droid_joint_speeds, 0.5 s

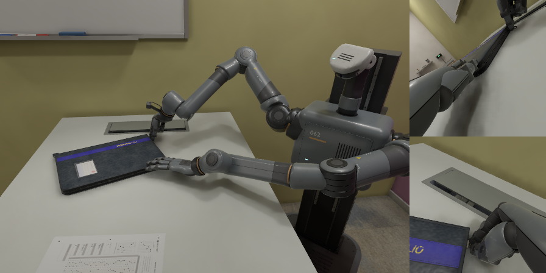R joints 36 139 -68 118 83 -59 142, 328 -697 767, 37 -10 -93, -58 -80 -15, 0, tips 16 38 123, 24 49 125, 6 44 66, -13 40 58. L joints 94 -10 -84 60 56 -23 41, 466 -445 722, 13 -36 -92, -28 88 -39, 31, tips 58 -103 74, 34 -145 93, 6 -156 97, -22 -144 97. Torso joints 361. Camera 1057 141 1349, -71 -53 -47, -61 79 2

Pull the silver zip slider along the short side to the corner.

[0.01, 0.00, 0.11, 0.16, -0.02, -0.13, 0.17, 1.00, 0.002, 0.000, -0.002, 0.000, 0.000, 0.000, 0.000, 0.002, -0.005, 0.000, 0.003, -0.004, 0.00, 0.00, 0.00, 0.01, -0.01, 0.00, 0.01, 0.70, 0.000, 0.000, 0.000, 0.000, -0.002, 0.002, 0.000, 0.008, 0.010, 0.000, 0.000, 0.000, 0.000]
